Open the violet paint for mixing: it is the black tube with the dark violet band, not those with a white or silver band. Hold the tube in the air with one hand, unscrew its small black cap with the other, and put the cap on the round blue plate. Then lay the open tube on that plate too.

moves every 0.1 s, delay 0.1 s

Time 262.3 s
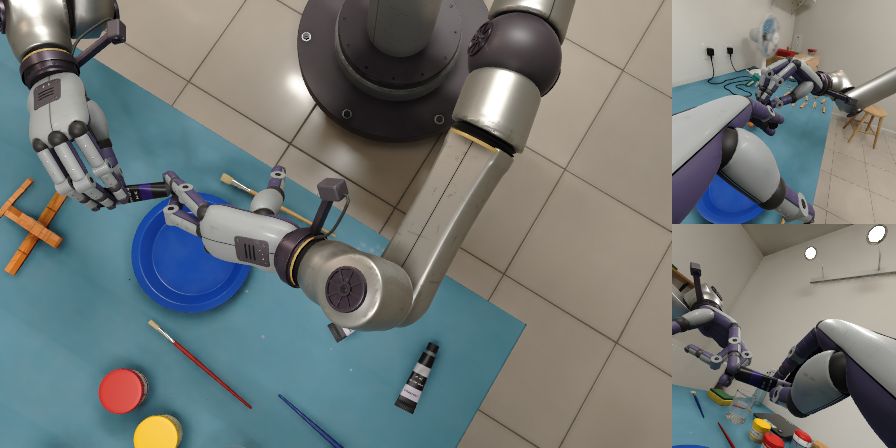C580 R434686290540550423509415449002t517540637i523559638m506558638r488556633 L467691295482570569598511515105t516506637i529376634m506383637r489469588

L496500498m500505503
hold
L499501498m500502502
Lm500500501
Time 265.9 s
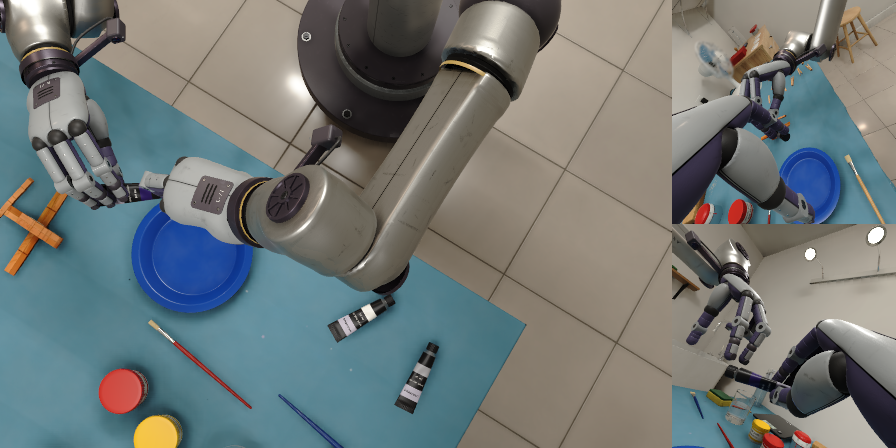C580 R434685290540550423509414449002t516538637i523557637m505557637r488555632 L463683287492600498593506464097t517506637i527395640m505390638r489469588

hold
hold
hold
R501501506 L501502505498503500500
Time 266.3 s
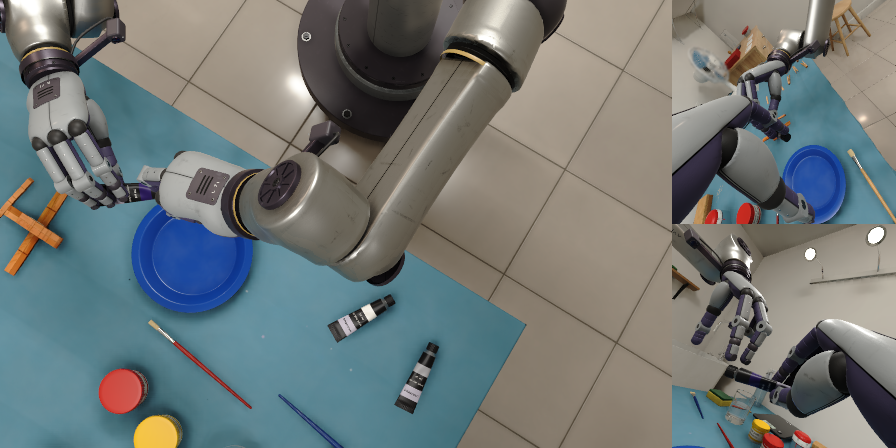C580 R434685290540550423509414449002t516538637i523557637m506557637r488555632 L463682287492600494592505461097t517506637i527395640m506390638r489469588

R503503513 L502503511496506501500
R503504518 L503504516495508502500
R503505519 L503505517495509503500
R504504518 L503504516495508503500
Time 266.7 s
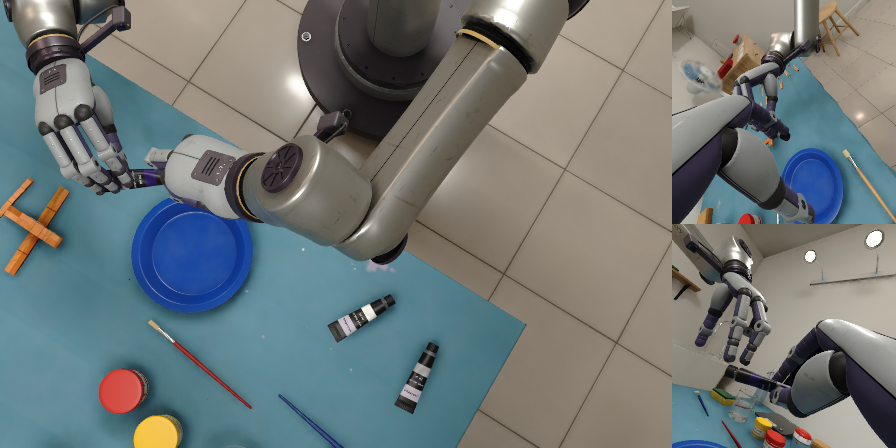C580 R435687297540550423509414449002t516538637i523557637m505557637r488555632 L464684293489599489587504451097t517506637i527395640m505390638r489469588

R504503515 L503504513496507502500
R502502509 L502502508497504501500
hold
hold
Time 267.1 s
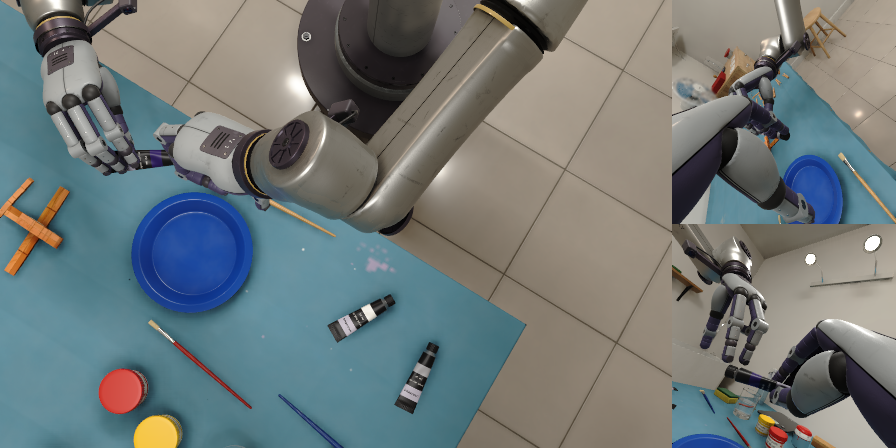C580 R436688301540550423509414449002t516538637i523557637m505557637r488555632 L465685296486598485584504445097t517506637i527395640m506390638r489469588

hold
Li501489497m500510500
hold
Li501489497
Li501492497
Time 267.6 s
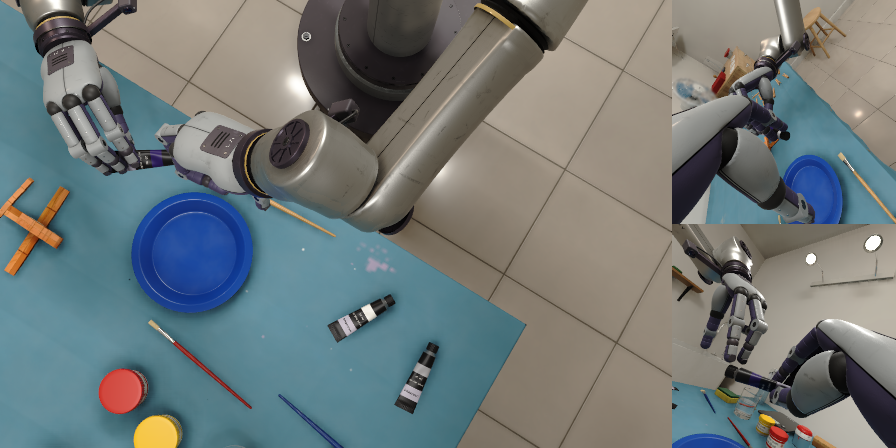C580 R436688301540550423509414449002t516538637i523557637m505557637r488555632 L465685296486598485584504445097t517506637i528386637m506398638r489469588

Li501494498
hold
Li500498499
Rt503526490i499483492
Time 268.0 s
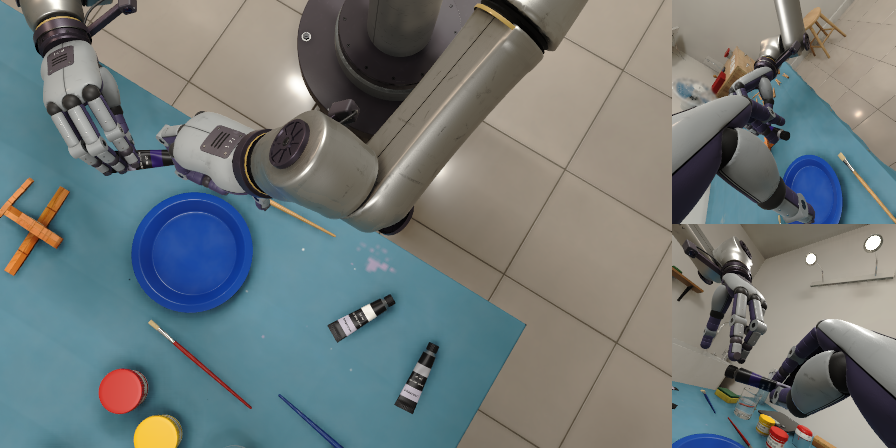C580 R436688301540550423509414449002t516538637i523557638m506557637r488555632 L465685296486598485584504445100t517506637i529378635m505400638r489469588

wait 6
L501507499
L501513498
L500514498
L499512499
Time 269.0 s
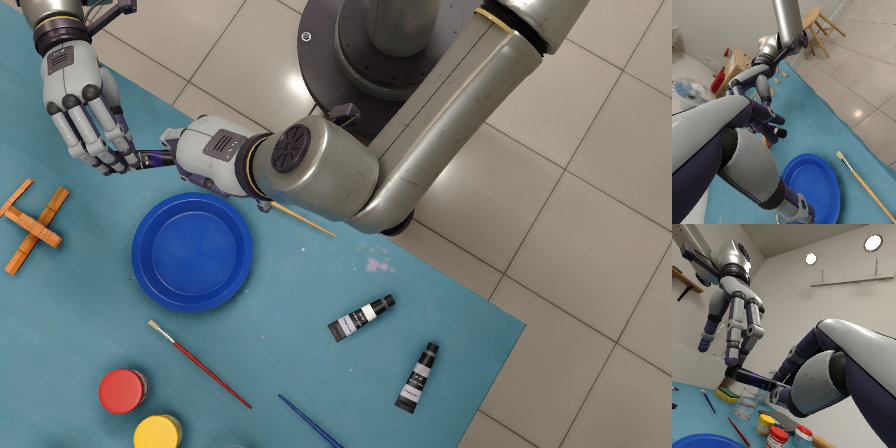C580 R436688301540550423509414449002t516538637i523557638m505557637r488555632 L465688295486598485584504445100t517506637i529378635m506400638r489469588

L498510498
L498508498
L499506499m500499500
L500505500i500501500
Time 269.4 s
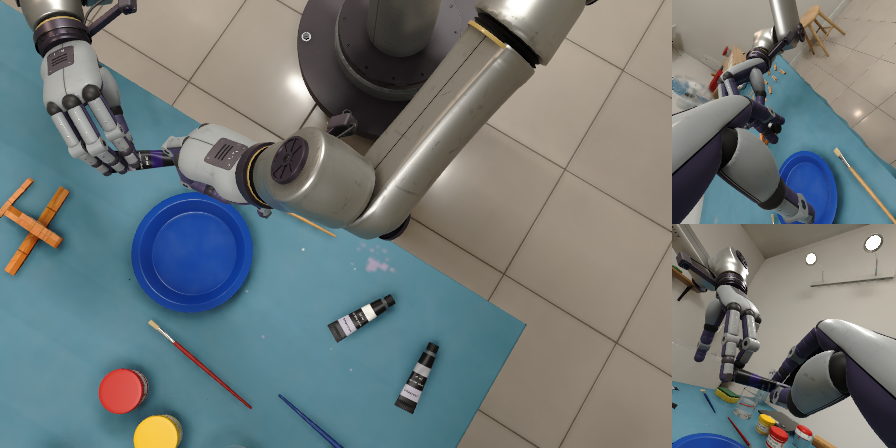C580 R436688301540550423509414449002t516538637i523557637m505557637r488556632 L464692295486598485584504445100t517506637i529378634m506400638r489469588

L500504500i500502501m500498500
Li500503501m500497500
Li500504502
Li499506502m500497500
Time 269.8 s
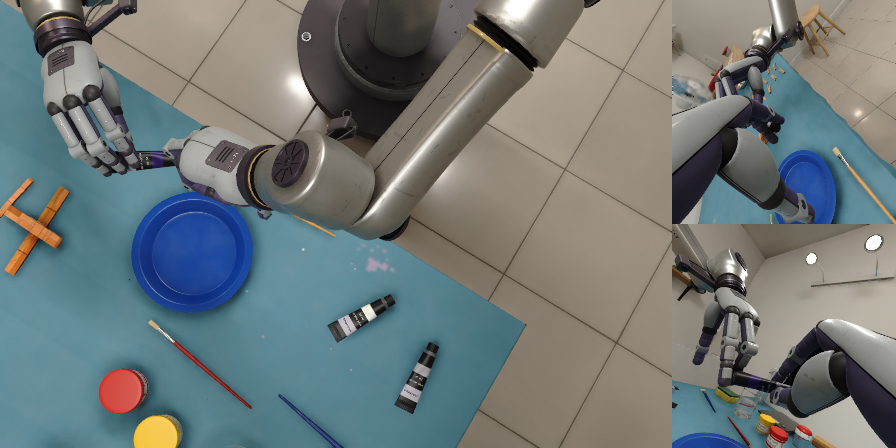C580 R436688301540550423509414449002t516538637i523556637m505557637r488556633 L464693295486598485584504445100t517506637i529378634m505400638r489469588

Lm500490500
Li499512504m500488499
Li499509503
Li499508503m500488499
hold
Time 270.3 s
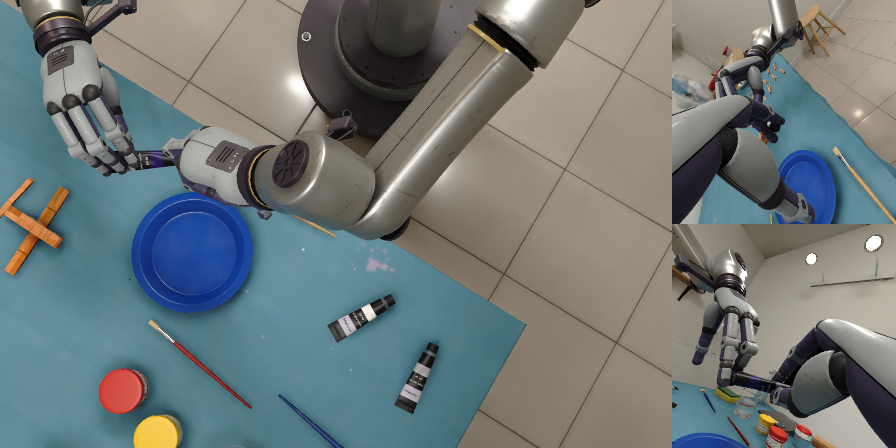C580 R436688301540550423509414449002t516538637i523556637m505557637r488557633 L465693295486598485584504445101t517506637i529378634m506398638r489469588

hold
L499500500m500488499
Lm500488499
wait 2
L500501503500496501500
